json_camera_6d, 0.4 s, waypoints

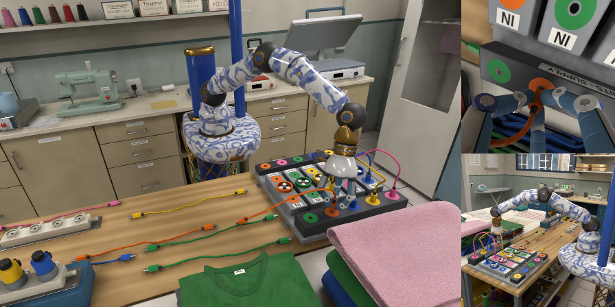R 295 145 783, -9 96 25, 99 7 9, 9, tips 0 -13 144, 10 6 143, -12 6 144. Base. Camera 612, -7 -87 -48
{"arm": {"position": [0.295, 0.145, 0.783], "rotation": [-0.072, -0.261, 0.963, 0.993, 0.070, 0.093], "gripper": 0.009, "thumb": [0.000, -0.013, 0.144], "index": [0.010, 0.006, 0.143], "middle": [-0.012, 0.006, 0.144]}, "base": [0.000, 0.000, 0.000]}

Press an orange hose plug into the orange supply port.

{"arm": {"position": [0.296, 0.157, 0.791], "rotation": [-0.073, -0.262, 0.962, 0.993, 0.073, 0.095], "gripper": 0.028, "thumb": [-0.002, 0.018, 0.121], "index": [-0.016, -0.011, 0.121], "middle": [0.024, -0.019, 0.105]}, "base": [0.000, 0.000, 0.000]}
